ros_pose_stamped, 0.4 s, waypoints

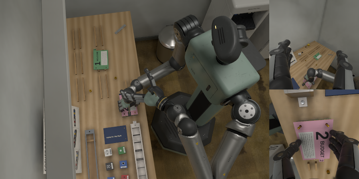R 437 -178 44, 1 1 -100, 94 -33 1, 80, tips 0 -46 145, 23 51 147, 0 51 147, -23 51 147. L 423 -107 622, 31 -92 -24, -94 -33 4, 126, tips 0 76 145, 23 -74 147, 0 -74 147, -23 -74 147. Base. Camera 626 278 1758, -15 -30 -94, -88 47 -1
right_pose: {position: {x: 0.4366, y: -0.1777, z: 0.0443}, orientation: {x: 0.816, y: 0.578, z: 0.006, w: 0.001}}
right_gripper: {position: 0.0797}
right_thumb: {thumb_x: 0.0000, thumb_y: -0.0461, thumb_z: 0.1449}
right_index: {index_x: 0.0230, index_y: 0.0514, index_z: 0.1471}
right_middle: {middle_x: 0.0000, middle_y: 0.0513, middle_z: 0.1469}
right_ring: {ring_x: -0.0230, ring_y: 0.0513, ring_z: 0.1467}
left_pose: {position: {x: 0.4233, y: -0.1065, z: 0.6222}, orientation: {x: 0.650, y: -0.444, z: 0.493, w: 0.370}}
left_gripper: {position: 0.1261}
left_thumb: {thumb_x: 0.0000, thumb_y: 0.0757, thumb_z: 0.1449}
left_index: {index_x: 0.0230, index_y: -0.0741, index_z: 0.1465}
left_middle: {middle_x: 0.0000, middle_y: -0.0741, middle_z: 0.1465}
left_ring: {ring_x: -0.0230, ring_y: -0.0741, ring_z: 0.1465}
base: {forward: 0.0000, left: 0.0000, turn_left: 0.000}

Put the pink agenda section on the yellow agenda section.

right_pose: {position: {x: 0.4365, y: -0.1783, z: 0.0405}, orientation: {x: 0.816, y: 0.578, z: 0.007, w: 0.001}}
right_gripper: {position: 0.0647}
right_thumb: {thumb_x: 0.0000, thumb_y: -0.0351, thumb_z: 0.1439}
right_index: {index_x: 0.0230, index_y: 0.0464, index_z: 0.1471}
right_middle: {middle_x: 0.0000, middle_y: 0.0444, middle_z: 0.1470}
right_ring: {ring_x: -0.0230, ring_y: 0.0444, ring_z: 0.1468}
left_pose: {position: {x: 0.4232, y: -0.1063, z: 0.6222}, orientation: {x: 0.650, y: -0.445, z: 0.493, w: 0.370}}
base: {forward: 0.0000, left: -0.0001, turn_left: 0.000}
